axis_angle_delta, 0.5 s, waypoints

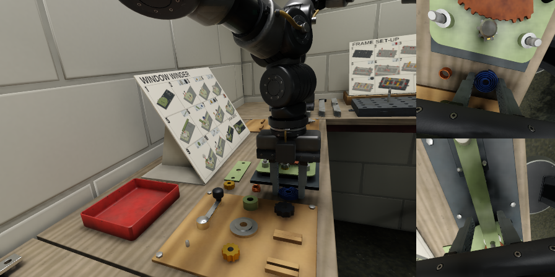R 435 -84 919, 0 -1 -100, -98 -20 0, 40. L 375 130 873, 0 0 -100, -98 -21 0, 38. Base. Camera 236 549 1126, 59 -75 -29, -80 -59 -11

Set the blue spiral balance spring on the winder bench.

right position: 0.0 -0.1 0.1; rotation: -0.03 0.02 1.00 0.5
left position: 0.0 0.0 0.0; gripper: 4.9
base: 0.0 0.0 0.0
